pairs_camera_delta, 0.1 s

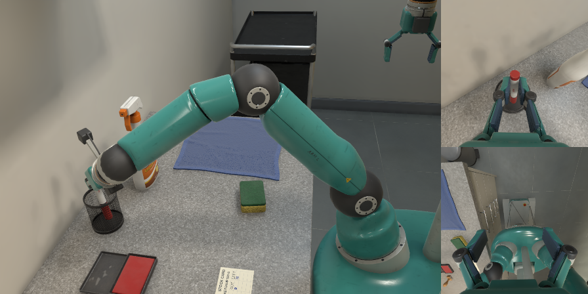R 497 -227 1023, 5 82 57, 98 8 -20, 96. L -302 81 936, -48 22 85, 74 -41 52, 15. Camera 728, -5 -82 -57

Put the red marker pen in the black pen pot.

R: position x=+0 y=+0 z=+0 | L: position x=+1 y=+12 z=+9 rotation rx=-0.1 ry=+0.0 rz=+0.0 grip=+22
